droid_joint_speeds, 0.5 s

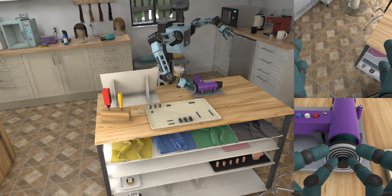R joints 34 111 -95 99 28 54 124, 321 -470 80, 70 56 -45, 63 -78 1, 30, tips 18 -23 109, 19 23 109, -19 15 135, -19 -16 136. L joints 84 99 -67 139 -100 52 -60, 463 276 315, 75 -25 -61, -32 -95 0, 112, tips 19 66 131, 19 -66 131, -19 -66 131, -19 66 131. Torso joints 690. Base. Camera 764 -1975 793, -44 77 -46, 88 47 -6

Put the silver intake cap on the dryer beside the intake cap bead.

[0.03, -0.05, -0.05, -0.04, 0.06, 0.07, -0.06, 0.73, 0.000, 0.000, 0.000, 0.000, 0.000, 0.000, 0.000, 0.000, 0.000, 0.000, 0.000, 0.000, 0.00, 0.00, 0.00, 0.00, 0.00, 0.00, 0.00, 0.00, 0.000, 0.000, 0.000, 0.000, 0.000, 0.000, 0.000, 0.000, 0.000, 0.000, 0.000, 0.000, 0.000, 0.000, 0.000, 0.000]
